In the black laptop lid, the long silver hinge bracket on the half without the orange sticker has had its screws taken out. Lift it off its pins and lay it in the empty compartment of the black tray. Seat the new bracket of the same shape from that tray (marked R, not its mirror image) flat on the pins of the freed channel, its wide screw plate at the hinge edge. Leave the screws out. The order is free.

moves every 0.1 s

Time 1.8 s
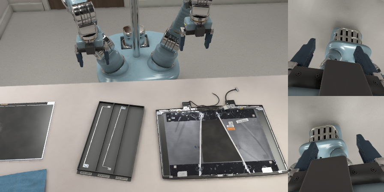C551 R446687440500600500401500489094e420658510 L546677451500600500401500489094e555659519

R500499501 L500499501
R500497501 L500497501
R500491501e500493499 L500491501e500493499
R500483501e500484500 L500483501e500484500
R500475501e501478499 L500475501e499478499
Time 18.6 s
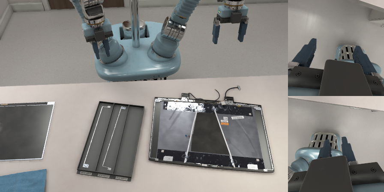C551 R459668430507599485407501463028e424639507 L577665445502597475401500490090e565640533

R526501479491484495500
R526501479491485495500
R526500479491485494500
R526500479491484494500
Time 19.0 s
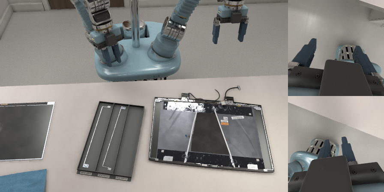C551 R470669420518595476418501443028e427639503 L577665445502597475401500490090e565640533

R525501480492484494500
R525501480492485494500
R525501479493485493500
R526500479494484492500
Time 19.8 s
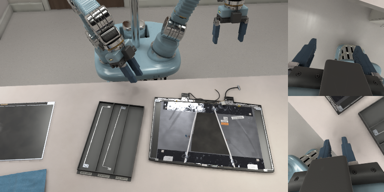C551 R491670403548583474451501413028e433645488 L577665446502597475401500490090e565640533

R524502480495484491500
R524502479496484490500
R524503480497485490500
R522504481498487491500
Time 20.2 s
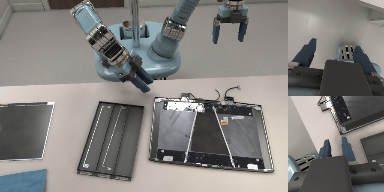C551 R501672394564575482472501404028e438655475 L577665445502597475401500490090e565640533

R519504484498488492500
R515503488499490494500
R509502492500493496500
R505501497500497497500
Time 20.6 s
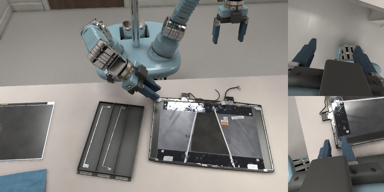C551 R508674388572569491486502401028e447669462 L577665445502597475401500490090e565640533

hold
hold
hold
L499499500
hold
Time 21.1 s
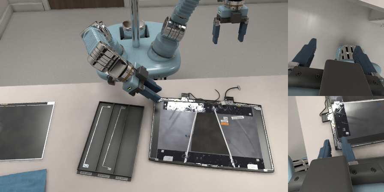C551 R508674388573568491486502401028e446669462 L577665445502597475401500490090e565640533

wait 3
R499498502
R498497502
hold
hold
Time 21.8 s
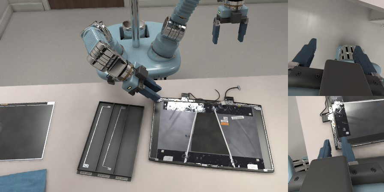C551 R508674388573568491486502401028e446669462 L577665445502597475401500490090e565640533

hold
R501500501
R502501500
R504503500500499500500
R504504500
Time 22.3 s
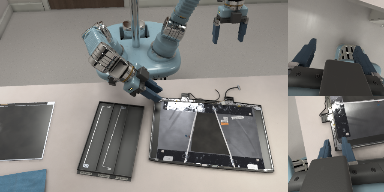C551 R509675387573568492487502401028e447670462 L577665445502597475401500490090e565640533

R505504499
R504503499
R503503500
R501501501
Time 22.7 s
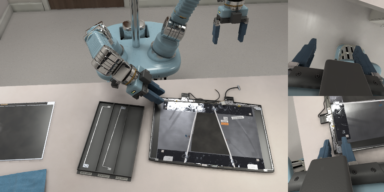C551 R511677387573568492487502401028e449672461 L577665445502597475401500490090e565640533

R500499501
hold
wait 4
R499499501
R499500501
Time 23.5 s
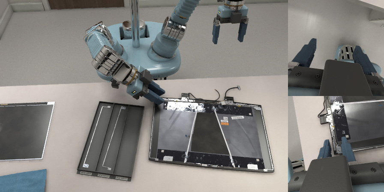C551 R511677387573568492487502401028e450673460 L577665445502597475401500490090e565640533

hold
hold
R499499501
hold
R499500502
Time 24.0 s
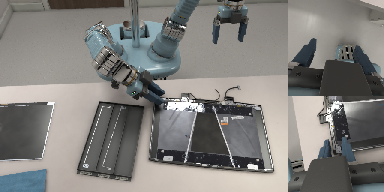C551 R511677386573568492487502401028e449672461 L577665445502597475401500490090e565640533

hold
hold
hold
R499500501
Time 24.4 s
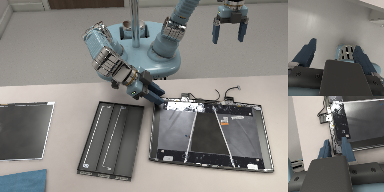C551 R511678387573568492487502401028e448671461 L577665445502597475401500490090e565640533

hold
hold
R499500501
hold
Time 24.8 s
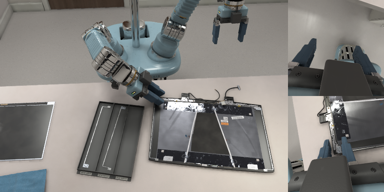C551 R511678387573568492487502401028e447670462 L577665445502597475401500490090e565640533

R499499501
hold
hold
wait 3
R500499501500500500487
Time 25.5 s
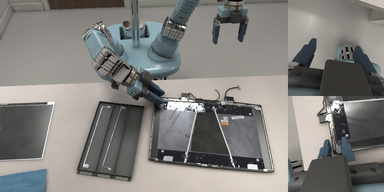C551 R511678387573568492487502401028e448671461 L577665445502597475401500490090e565640533

hold
hold
hold
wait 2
R499499501500500500506
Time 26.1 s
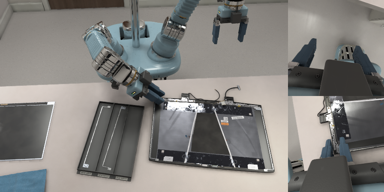C551 R511678387573568492487502401020e448671461 L577665445502597475401500490090e565640533

hold
hold
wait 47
R499498501499500500500
R499498501497500500500
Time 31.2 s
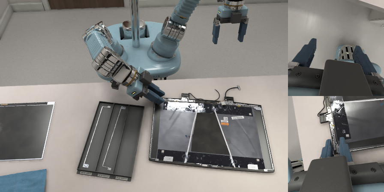C551 R511678387573568492488502401020e448671461 L577665445502597475401500490090e565640533

R499498502496500500500
R499498502496500501500
R499498502496500501500
R499498501495500501500
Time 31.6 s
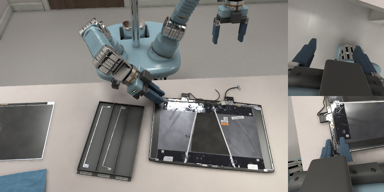C551 R511678387572568489488496401020e445666464 L577665445502597475401500490090e565640533

R499498502495500500500
R499498502495500500500
R499498502496500500500
R499498501496500501500
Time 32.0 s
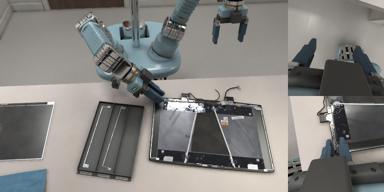C551 R511678387572567484488490401019e441662468 L577665445502597475401500490090e565640533

R499498501498500501504
hold
R499498501499500500500
hold
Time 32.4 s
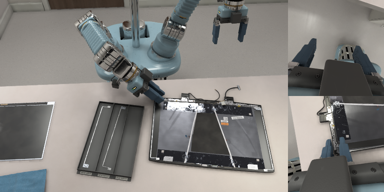C551 R511678387572568483488488401019e441661469 L577665445502597475401500490090e565640533

hold
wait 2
R499498501498500500500
R499498501496500500500
hold
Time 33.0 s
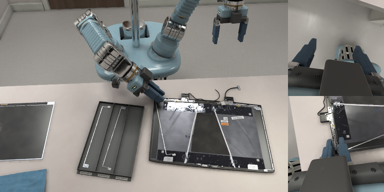C551 R511678387572567482488487402016e440660470 L577665445502597475401500490090e565640533

hold
hold
hold
hold
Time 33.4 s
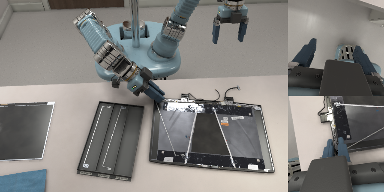C551 R511677387572567481488485402013e440659470 L577665445502597475401500490090e565640533

R499498501500500500510
R499498501500500500507
hold
hold
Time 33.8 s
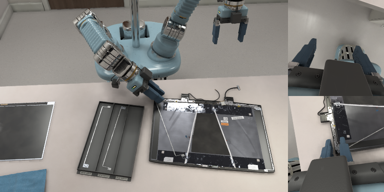C551 R511677387572567481488485402020e440660470 L577665445502597475401500490090e565640533

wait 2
R500494501
R500488501500501500488
R499485500503504499500
R499485498506507498500
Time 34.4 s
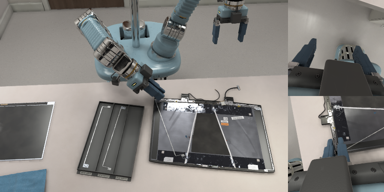C551 R511674387572567480485486402007e441660470 L577665445502597475401500490090e565640533

R499488496510511497500
R499491495511514497500
R499495494507517498500
R498497494503519499500
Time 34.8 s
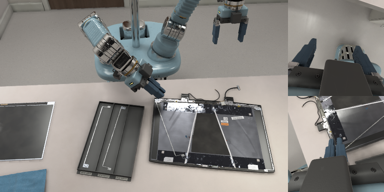C551 R511671385570567475467500406007e444661469 L577665445502597475401500490090e565640533

R497497494500520500500
R498498494500520500500
R499499494500519500500
R498499494500520500500
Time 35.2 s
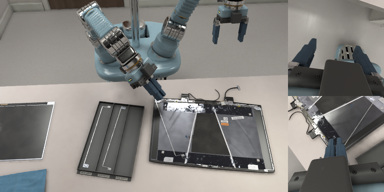C551 R510671382560567457442501419007e443654477 L577665445502597475401500490090e565640533

R497498494500520501500
R498498494500520501500
R498498494500520501500
R498499494500520500500
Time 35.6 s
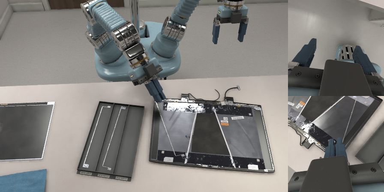C551 R510671379545568443421500438007e448651482 L577665445502597475401500490090e565640533

R498498494499519500500
R498499495500519500500
R498500496500518500500
R498503496500516500500
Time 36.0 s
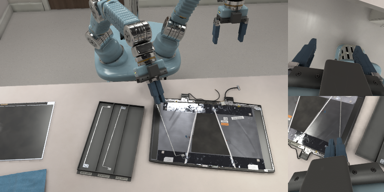C551 R509671377530568433409500459007e456651485 L577665445502597475401500490090e565640533

R498504497500512500500
R498503498500508500500
R498501500500505500500
R499499501
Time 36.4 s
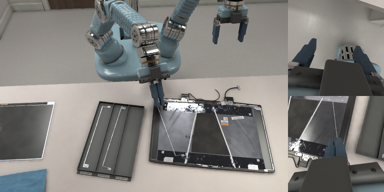C551 R509673375519568430403500474007e461652485 L577665445502597475401500490090e565640533

hold
hold
hold
R501500493
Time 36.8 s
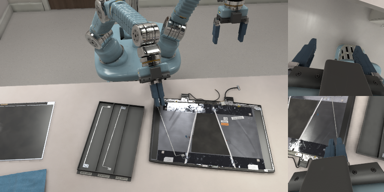C551 R509673375519568430403500474007e461652485 L577665445502597475401500490090e565640533

R502501485
R503503480
R503503482
R502505488
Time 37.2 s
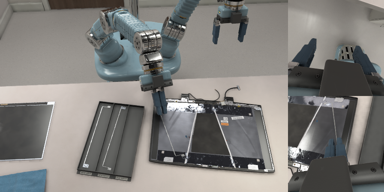C551 R510675367519569430403500474007e464660477 L577665445502597475401500490090e565640533

R501505495499500500500
R500503500
hold
hold
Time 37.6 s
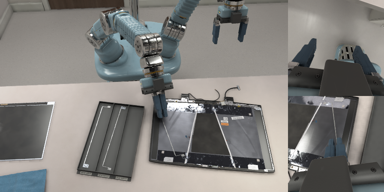C551 R511676367519568429403500474007e465661476 L577665445502597475401500490090e565640533

hold
R499499501
hold
R499499501
R499499501
hold
R499500501
